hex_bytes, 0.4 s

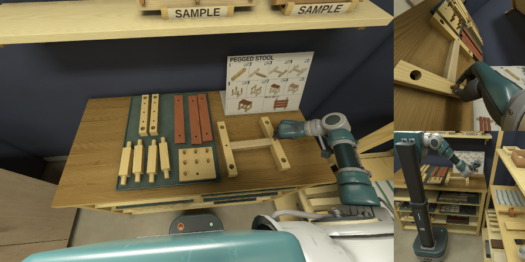R 376 655 358, -3 96 27, -99 -7 13, 1, tips 16 36 124, 16 57 125, 6 45 63, -10 43 56, -22 42 51. Base. Head -4 59. Camera 1584, 0 86 52, 100 0 0

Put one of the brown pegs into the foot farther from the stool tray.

8257F5876800800800FFF800800800800800800800800800800800800800800800800800800800800
